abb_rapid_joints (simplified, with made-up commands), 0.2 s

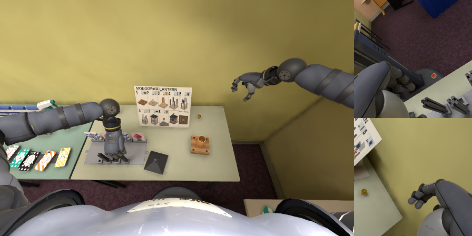R joints 85 63 -97 99 80 -43 9, 575 -280 291, 0 0 -100, 87 50 0, 55, tips 15 12 124, 24 82 126, 7 82 125, -10 40 66, -21 39 59. L joints 59 58 -89 108 96 -93 -128, 317 279 158, 0 0 -100, 100 5 0, 30, tips 15 -16 124, 15 -77 125, 6 -44 74, -10 -40 66, -21 -39 59. Torso joints 786. Base. Camera 120 3 757, 55 2 -83, 4 -100 0
T_ROB_R: MoveAbsJ [85.2,63.4,-96.5,99.4,80.4,-43.0,9.4], v10, fine, tool0;
T_ROB_R: g_MoveTo 54.9;
T_ROB_R: Set_thumb [15.0,11.7,124.4];
T_ROB_R: Set_index [24.0,81.6,125.6];
T_ROB_R: Set_middle [6.6,81.6,125.0];
T_ROB_R: Set_ring [-9.7,40.0,66.1];
T_ROB_R: Set_little [-21.1,39.4,59.5];
T_ROB_L: MoveAbsJ [59.2,57.9,-89.4,107.7,96.1,-93.0,-127.6], v10, fine, tool0;
T_ROB_L: g_MoveTo 29.7;
T_ROB_L: Set_thumb [15.2,-16.0,124.3];
T_ROB_L: Set_index [15.2,-77.5,125.4];
T_ROB_L: Set_middle [6.0,-44.0,74.4];
T_ROB_L: Set_ring [-9.9,-39.9,65.7];
T_ROB_L: Set_little [-20.9,-38.7,59.4];
Set_torso [786.5];
Set_base [0.0,0.0,0.0];

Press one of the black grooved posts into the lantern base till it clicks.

T_ROB_R: MoveAbsJ [85.4,63.4,-96.5,99.4,80.5,-43.2,9.3], v10, fine, tool0;
T_ROB_R: g_MoveTo 55.1;
T_ROB_R: Set_index [24.0,81.8,125.6];
T_ROB_R: Set_middle [6.6,81.1,124.9];
T_ROB_R: Set_ring [-9.8,40.0,66.2];
T_ROB_R: Set_little [-21.7,39.4,58.9];
T_ROB_L: MoveAbsJ [60.5,58.1,-91.7,107.4,95.9,-92.3,-129.1], v50, fine, tool0;
T_ROB_L: g_MoveTo 29.5;
T_ROB_L: Set_thumb [15.2,-15.7,124.4];
T_ROB_L: Set_index [15.2,-76.9,125.5];
T_ROB_L: Set_middle [6.0,-44.1,74.4];
T_ROB_L: Set_ring [-10.0,-39.9,65.8];
T_ROB_L: Set_little [-21.3,-38.8,58.7];
Set_torso [785.2];
